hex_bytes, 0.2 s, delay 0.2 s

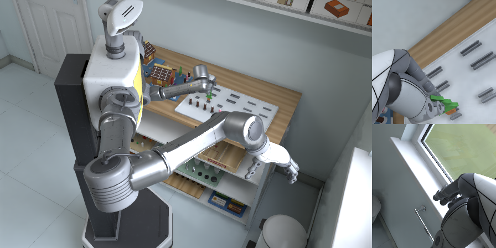R 274 770 604, 0 100 0, 100 0 3, 104, tips 9 -10 133, 25 112 135, 7 113 135, -11 113 131. L 183 1182 1520, 2 100 4, -47 5 -88, 0, tips 17 -39 134, 18 -57 136, 7 -48 72, -11 -44 64. Base. Camera 1265, 3 69 72, 100 -4 0

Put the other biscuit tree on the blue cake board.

800800800800800800000800800800800800800800800800800800800800800800800800800FFF8008008008008008008007FF7DB8007F57E7800800800
